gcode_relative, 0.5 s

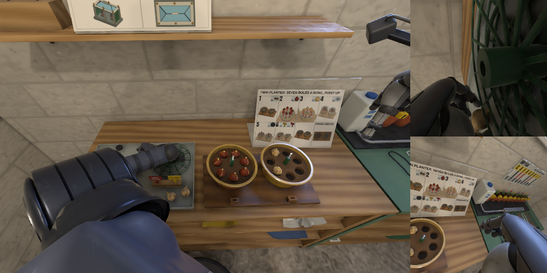R 553 -27 462, 0 0 -100, 100 0 0, 96, tips 15 -12 123, 21 106 124, 4 106 125, -13 107 122, -28 104 102. L 234 599 24, -67 37 -64, -47 -88 0, 26, tips 15 -18 124, 15 -75 126, 6 -43 75, -10 -40 66, -22 -39 59. Base. Head 43 47. Camera 108 55 698, 49 46 -74, 68 -73 0

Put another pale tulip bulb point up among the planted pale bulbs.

T2 G91 G1 X0.0 Y0.0 Z0.0 A0.0 B0.0 C0.0 S14.2
T2 M100 (thumb) 0.2 -5.8 0.1
T2 M100 (index) 0.2 8.5 0.1
